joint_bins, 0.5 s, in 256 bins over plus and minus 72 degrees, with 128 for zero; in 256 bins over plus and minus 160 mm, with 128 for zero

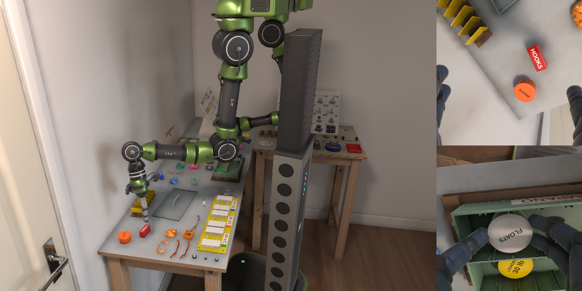R joints -16 -31 107 -40 -80 -80, 253 -241 39, 0 1 -100, -26 96 1, 42, tips 0 -30 145, 12 29 147, -12 29 147. L joints 42 -1 102 -20 -107 -75, 370 467 143, 30 -16 -94, -82 45 -34, 126, tips 0 75 145, 12 -74 147, -12 -74 147. Torso joints 832. Base. Camera -384 1289 893, 40 -81 -42, -90 -44 -1

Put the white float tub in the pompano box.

128 128 128 128 128 128 113 128 117 129 128 138 129 128 137 129 128 128 128 128 128 128 255 128 128 128 128 128 128 128 128 128 128 128 128 128
